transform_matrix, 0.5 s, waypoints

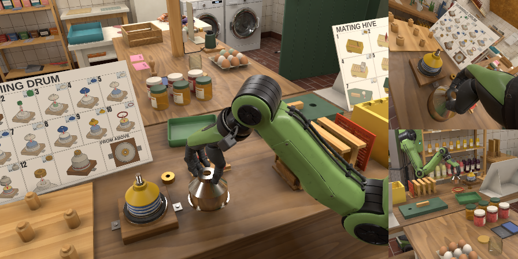R 525 -226 963, 0 0 -100, 96 -28 0, 33, tips 15 24 124, 22 71 125, 4 73 125, -13 66 121. Base. Camera 333 196 1362, 38 -76 -52, -91 -41 -7
matrix: 0.283 0.959 -0.004 0.525 0.959 -0.283 -0.001 -0.226 -0.003 -0.003 -1.000 0.963; gripper: 0.033; thumb: 0.015 0.024 0.124; index: 0.022 0.071 0.125; middle: 0.004 0.073 0.125; ring: -0.013 0.066 0.121
base: 0.000 0.000 0.000

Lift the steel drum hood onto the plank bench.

matrix: 0.273 0.962 -0.004 0.524 0.962 -0.272 0.001 -0.225 0.000 -0.004 -1.000 0.933; gripper: 0.018; thumb: 0.018 0.055 0.113; index: 0.021 0.050 0.119; middle: 0.004 0.060 0.121
